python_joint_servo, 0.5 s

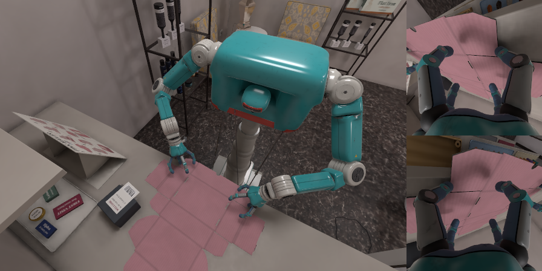R joints 10 46 -31 119 50 -64 -10, 389 -210 892, 34 45 -83, 49 67 56, 96, tips 0 -54 123, 55 0 123, 0 55 123, -55 0 123. L joints 26 32 -42 105 51 -66 -16, 427 95 892, 23 -52 -82, -32 76 -57, 95, tips 0 54 123, 54 0 124, 0 -54 124, -54 0 124. Torso joints 553. Base. Camera 745 63 1696, -56 -27 -79, -44 90 1
right.servo_j([0.172, 0.797, -0.533, 2.072, 0.867, -1.117, -0.180])
right.gripper.move(0.096)
right.move_thumb(0.000, -0.054, 0.123)
right.move_index(0.055, 0.000, 0.123)
right.move_middle(0.000, 0.055, 0.123)
right.move_ring(-0.055, 0.000, 0.123)
left.servo_j([0.461, 0.564, -0.725, 1.836, 0.892, -1.158, -0.285])
left.gripper.move(0.095)
left.move_thumb(0.000, 0.054, 0.123)
left.move_index(0.054, 0.000, 0.124)
left.move_middle(0.000, -0.054, 0.124)
left.move_ring(-0.054, 0.000, 0.124)
torso.move(0.553)
base.move(0.000, 0.000, 0.000)

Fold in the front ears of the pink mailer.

right.servo_j([0.290, 0.685, -0.610, 1.978, 0.844, -1.147, -0.183])
right.gripper.move(0.088)
right.move_thumb(0.000, -0.055, 0.123)
right.move_index(0.054, 0.000, 0.123)
right.move_middle(0.000, 0.054, 0.123)
right.move_ring(-0.054, 0.000, 0.123)
left.servo_j([0.410, 0.629, -0.684, 1.864, 0.909, -1.125, -0.284])
left.gripper.move(0.098)
left.move_thumb(0.000, 0.057, 0.123)
left.move_index(0.055, 0.000, 0.124)
left.move_middle(0.000, -0.055, 0.124)
left.move_ring(-0.055, 0.000, 0.124)
